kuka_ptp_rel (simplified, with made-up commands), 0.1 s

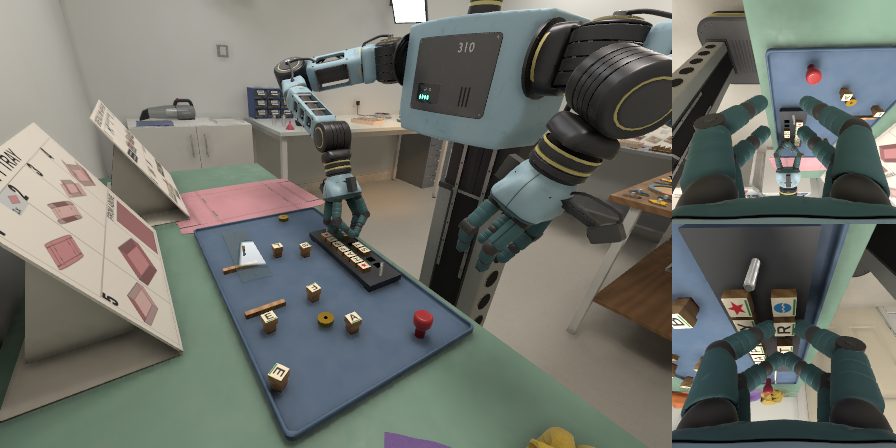R joints 77 45 -111 127 -115 47 86, 308 -32 50, -1 42 -91, -100 -2 1, 14, tips 18 -14 130, 19 16 131, -19 5 127, -19 -6 127. L joints 93 103 -102 140 -81 73 34, 295 274 168, 0 -34 -94, 100 0 1, 31, tips 19 23 131, 19 -24 132, -19 -23 131, -19 23 131. Torso joints 727. Base. Camera 671 471 374, -49 -75 -44, -85 52 6

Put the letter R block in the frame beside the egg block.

R: PTP_REL {A1 -0.06, A2 -0.05, A3 0.02, A4 -0.16, A5 0.07, A6 -0.05, A7 -0.12}
R: GRIP(0.0)
R: SET_thumb({thumb_x 0.0, thumb_y -9.1, thumb_z 4.1})
R: SET_index({index_x 0.0, index_y 13.1, index_z 8.0})
R: SET_middle({middle_x 0.0, middle_y 8.0, middle_z 5.0})
R: SET_ring({ring_x 0.0, ring_y -7.1, ring_z 4.1})
L: PTP_REL {A1 0.15, A2 -2.69, A3 0.00, A4 -1.86, A5 1.43, A6 0.47, A7 -2.28}
